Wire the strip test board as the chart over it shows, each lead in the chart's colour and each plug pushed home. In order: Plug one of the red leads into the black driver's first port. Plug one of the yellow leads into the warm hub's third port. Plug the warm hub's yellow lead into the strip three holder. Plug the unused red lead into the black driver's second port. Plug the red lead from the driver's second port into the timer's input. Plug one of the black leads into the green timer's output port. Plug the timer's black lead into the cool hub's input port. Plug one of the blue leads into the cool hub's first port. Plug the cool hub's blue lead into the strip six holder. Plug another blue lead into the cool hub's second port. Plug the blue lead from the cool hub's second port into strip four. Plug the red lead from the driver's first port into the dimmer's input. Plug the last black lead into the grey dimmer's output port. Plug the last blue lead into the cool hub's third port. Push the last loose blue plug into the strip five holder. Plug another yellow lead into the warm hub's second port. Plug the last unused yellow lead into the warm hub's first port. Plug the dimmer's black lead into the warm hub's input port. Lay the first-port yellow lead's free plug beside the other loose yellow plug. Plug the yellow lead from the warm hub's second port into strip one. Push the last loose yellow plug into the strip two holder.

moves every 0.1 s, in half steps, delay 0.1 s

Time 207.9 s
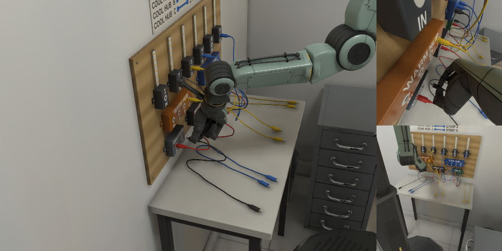C532 R495670494457588479535538585000t523545628i526568630m508554576r486552567e597598489

Rt501506497i499492494m500501499
Rt502506497
Ri500492495r500499501
hold
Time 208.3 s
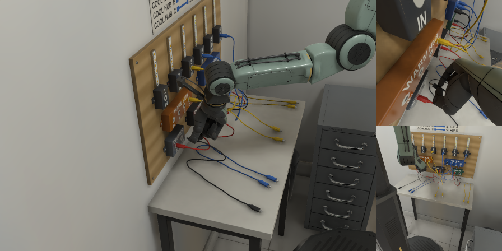C532 R495670494457588479535538586000t523544628i525568629m508555574r486553566e597598489

hold
hold
R496500502500496500500
R490500505500494500500
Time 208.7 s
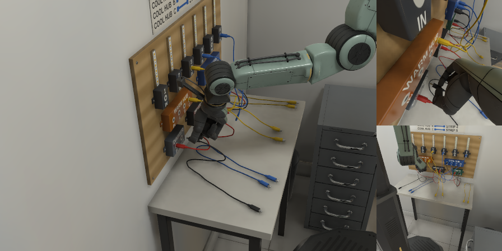C532 R495670494457588479535538586000t524544628i525568629m508555574r486552567e597598489

R488500505500494500500t501507497m500499501
R490500503500496500500
R492500503
R490498505
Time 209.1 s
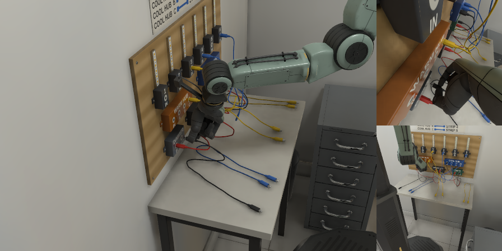C532 R493670495458588477532538587000t524544628i525568629m508554575r486552567e596597489

R488498505
R488498505
R488498505
R486496503500500500500t502509496i502490494
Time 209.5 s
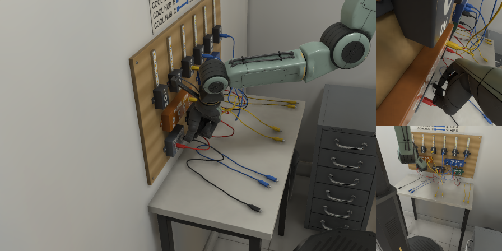C532 R491670496458588477532538587000t523544628i525568630m508554575r486552567e594596489

R484498504t502511495i502489493
R482498504t502513494i502487492
R482496504t503515493i502485491
R482496506t505517491i504483489
